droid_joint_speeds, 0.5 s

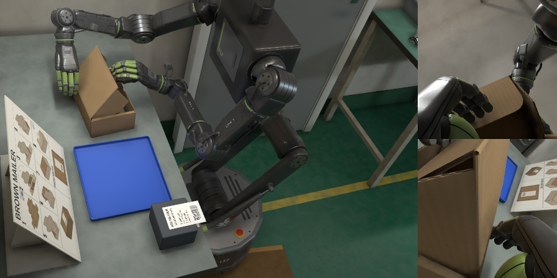R joints 53 20 -18 61 64 -100 -77, 571 -226 879, 6 0 -100, -1 100 0, 93, tips 15 -7 124, 21 101 125, 4 101 125, -13 101 122, -28 101 104. L joints 26 -3 -85 88 -85 -75 100, 416 -192 926, 92 -25 -29, -31 -3 -95, 47, tips 15 -16 124, 21 -77 125, 4 -78 125, -13 -77 121, -27 -81 109. Torso joints 410. Base. Camera 776 1087 2112, -36 -58 -73, -92 34 19

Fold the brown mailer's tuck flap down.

[0.00, 0.00, 0.00, 0.00, 0.00, 0.00, 0.00, 0.03, 0.000, 0.000, 0.000, 0.000, 0.000, 0.000, 0.000, 0.000, 0.000, 0.000, 0.000, 0.000, 0.000, 0.000, 0.000, 0.08, 0.00, -0.02, 0.20, 0.35, -0.08, -0.19, 0.51, 0.000, 0.000, 0.000, 0.000, 0.000, 0.000, 0.000, 0.000, 0.000, 0.001, -0.005, 0.002, 0.000, 0.000, 0.000, -0.002, 0.000, 0.000, 0.000]
